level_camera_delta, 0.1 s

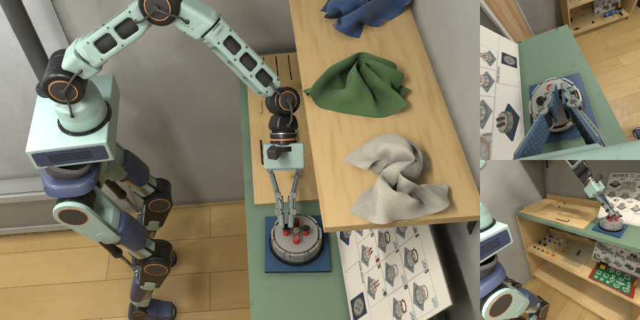R 5 1139 740, -3 70 -72, -100 0 4, 7. Base. Camera 2109, -7 77 63, 100 9 0

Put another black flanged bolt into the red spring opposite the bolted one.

R500498501501500500493 B500500500
